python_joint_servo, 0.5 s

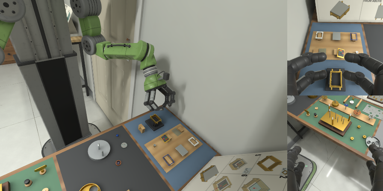R joints 86 -31 55 81 108 -153 55, 255 -446 139, 62 28 -74, 46 -89 5, 126, tips 18 -74 147, 18 74 147, -18 74 147, -18 -74 147. L joints 13 -20 19 109 35 -76 92, 524 245 116, 70 -6 -71, -9 -100 0, 30, tips 18 23 131, 18 -22 130, -18 -22 130, -18 22 130. Torso joints 830. Base. Camera 769 -153 527, -54 58 -61, 66 74 12
right.servo_j([1.507, -0.544, 0.960, 1.408, 1.890, -2.668, 0.954])
right.gripper.move(0.126)
right.move_thumb(0.018, -0.074, 0.147)
right.move_index(0.018, 0.074, 0.147)
right.move_middle(-0.018, 0.074, 0.147)
right.move_ring(-0.018, -0.074, 0.147)
left.servo_j([0.231, -0.353, 0.329, 1.894, 0.618, -1.329, 1.608])
left.gripper.move(0.030)
left.move_thumb(0.018, 0.023, 0.131)
left.move_index(0.018, -0.022, 0.130)
left.move_middle(-0.018, -0.022, 0.130)
left.move_ring(-0.018, 0.022, 0.130)
torso.move(0.830)
base.move(0.000, 0.000, 0.000)

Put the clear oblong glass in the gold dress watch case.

right.servo_j([1.509, -0.546, 0.960, 1.408, 1.890, -2.669, 0.952])
left.servo_j([0.278, -0.119, 0.189, 1.562, 0.570, -0.988, 1.414])
